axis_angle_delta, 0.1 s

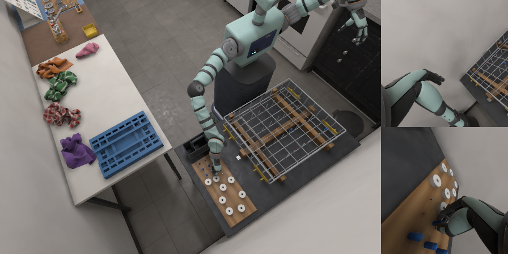R 512 -627 894, -9 -33 -94, 97 -26 0, 4, tips 13 30 104, 20 46 105, 6 47 105. L 437 150 1366, 0 0 -100, -100 0 0, 81, tips 13 10 103, 18 -89 104, 3 -90 105. Base. Camera 773 -806 2101, -42 16 -89, 52 85 -10

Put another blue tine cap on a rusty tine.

right position: 0.0 0.1 1.1; gripper: 0.0; thumb: 0.0 0.3 -0.1; index: 0.0 -0.2 -0.1; middle: 0.0 -0.2 -0.1
left position: 0.0 0.0 0.0
base: 0.0 0.0 0.0
